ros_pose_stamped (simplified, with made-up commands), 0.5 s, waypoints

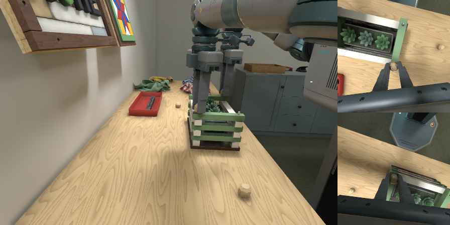R 437 -110 937, 0 0 -100, -16 99 0, 25. L 564 98 938, 0 0 -100, -34 94 0, 25. Base. Camera 644 652 1127, 2 -94 -35, -100 -3 3
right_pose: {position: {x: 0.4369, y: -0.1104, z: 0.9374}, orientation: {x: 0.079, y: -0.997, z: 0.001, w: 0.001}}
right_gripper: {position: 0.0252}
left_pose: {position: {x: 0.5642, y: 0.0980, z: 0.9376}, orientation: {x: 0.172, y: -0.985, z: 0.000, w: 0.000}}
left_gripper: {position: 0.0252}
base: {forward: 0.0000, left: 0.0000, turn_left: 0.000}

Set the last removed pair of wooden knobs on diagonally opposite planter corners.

right_pose: {position: {x: 0.4372, y: -0.1100, z: 0.9373}, orientation: {x: 0.268, y: -0.963, z: 0.001, w: 0.002}}
right_gripper: {position: 0.0362}
left_pose: {position: {x: 0.5642, y: 0.0976, z: 0.9363}, orientation: {x: 0.353, y: -0.936, z: 0.000, w: 0.002}}
left_gripper: {position: 0.0392}
